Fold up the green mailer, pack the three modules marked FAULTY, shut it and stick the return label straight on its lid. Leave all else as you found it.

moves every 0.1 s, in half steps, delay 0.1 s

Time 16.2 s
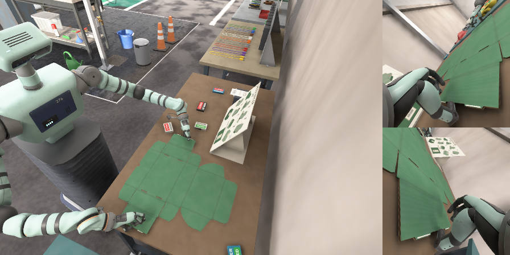C546 R457718320542590489586464535026t511512591i513565591m505536562e346679311 L506716438516592463466540585025t511487590i513435591m505464562e428685507

R452492486504500493500t501501499 L443492489489498496500t500500501
R452494486503498495500t498500500 L443492491493498496500t498501501
R454492487t498499501 L445492489496498499500t497501501
R456492487 L447492487
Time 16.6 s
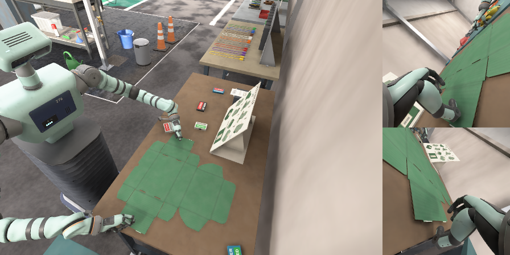C546 R447716317548588492584458535024t515514590i513565591m505536562e335679308 L494715435519588456466548581024t515486590i513435591m505464562e418690513

R459494490500498500500t499499500 L451494488
R463494491 L455494491498500500500
R467494491t499500500 L463494493498498500500
R475492495500498500500 L471494494
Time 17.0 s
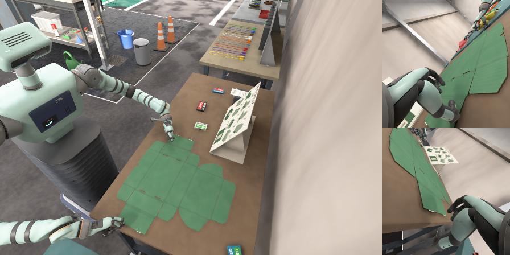C546 R438715314548587492583458536025t513513590i513565591m505536562e326676305 L483714433520587456465549580025t514487591i513435591m505464562e412691517

R482494498 L478492496
R490492500 L486492497
R496488501 L493490496
R499484504 L495486495
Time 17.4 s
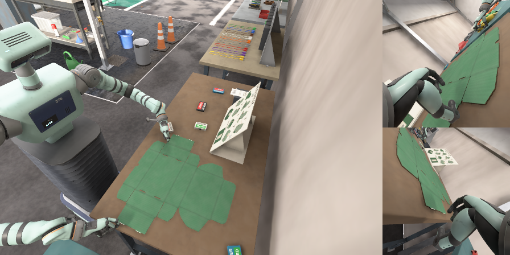C546 R434714314548587493583457537025t513513590i513565591m505536562e323674303 L479713431520587455465549580025t514487591i513435591m505464562e409692519

R500482508 L495482495
R500482508 L495480493
R502482509 L495482493
R502480511 L496482491502500500500
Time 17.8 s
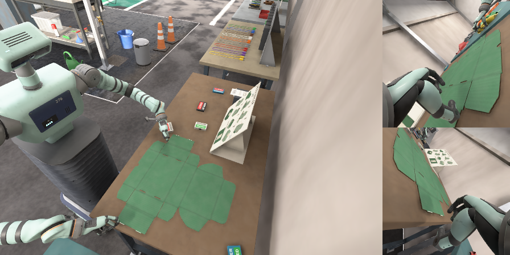C546 R434711315548587493583458537025t513513590i513565591m505536562e322673303 L478710430520587455465549580025t514487591i513435591m505464562e410691519

R502482513499500504500 L496482491504500503500e510498492
R504484513497500505500 L494484489505500503500
R505484513497500505500 L493484486507500504500
R505484517499500506500 L493484484509500504500
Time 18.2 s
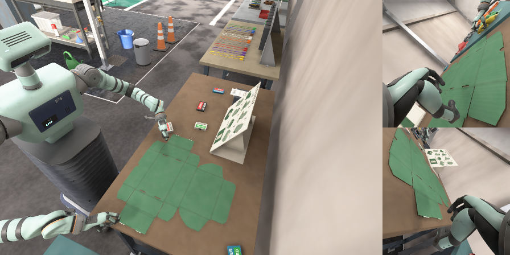C546 R435708317546588492584460537025t513513590i513565591m505536562e324673303 L477707428519589458464546581025t514487591i513435591m505464562e412690518

R504484519496500507500 L493484482507500504500
R503486515496500507500 L495486487507500504500
R496488491497500505500 L502486511507500504500
R492490468497498505500 L514490531510502502500
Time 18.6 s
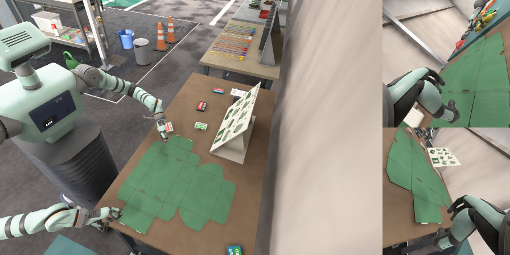C546 R437706320541591490586465538025t513513590i513565591m505536562e327673303 L476705424516592464463540584025t514487591i513435591m505464562e417688516

R520498473496492507500 L531500506513516498500
R557506489494486509500 L547508467513532496500
R582510498494482511500 L558512446515540495500
R589512502494482511500 L558512442517542495500
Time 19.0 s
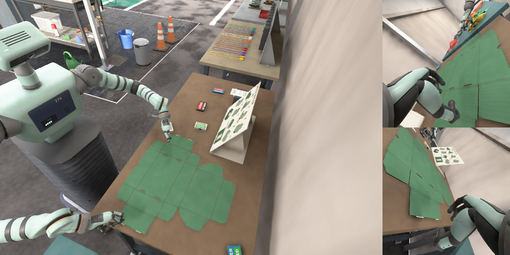C546 R442706315537592489585471544025t513513590i513565591m505536562e334668302 L482705425512595470474532591025t514487591i513435591m505464562e426682513

R584516507492482511500 L551516441515542495500
R571522512492482509500 L538520442516540493500
R543530521495484507500 L513530458514534493500
R513534525495488505500 L493534474511528494500
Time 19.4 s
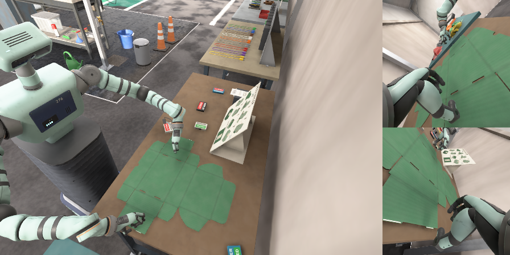C546 R460711316530595490580481557025t513513590i513565591m505536562e357668310 L494710412507597479506521598025t513487591i513435591m505464562e440677492

R501520516497494504500 L490520488507516497500
L495504497
hold
hold
